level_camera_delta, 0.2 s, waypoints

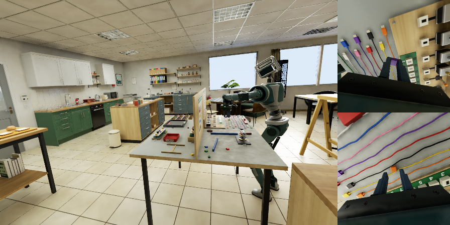R 726 442 1824, 0 100 1, -51 1 -86, 32. L 598 380 1589, 0 100 0, -70 0 71, 18. Base. Camera 492, -1 19 98, 100 7 0

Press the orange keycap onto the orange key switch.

R500500500500500500500 L500500500500500500482 B500500500
